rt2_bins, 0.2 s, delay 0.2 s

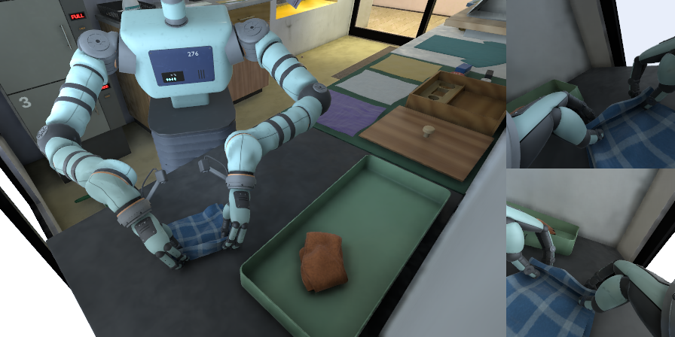R 708 -47 796, 3 45 -89, 97 18 12, 6, tips 13 29 105, 18 47 106, 4 47 106. L 692 45 796, 19 -41 -89, -97 -19 -12, 10, tips 13 -26 104, 18 -50 105, 4 -47 105. Base. Camera 1064 33 1310, -75 15 -65, 21 98 -1

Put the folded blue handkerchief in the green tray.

0 126 128 128 128 125 128 255 128 131 128 128 126 127 128 126 128 127 128 128 129 125 128 254 128 126 128 128 130 128 128 131 128 128 128 128
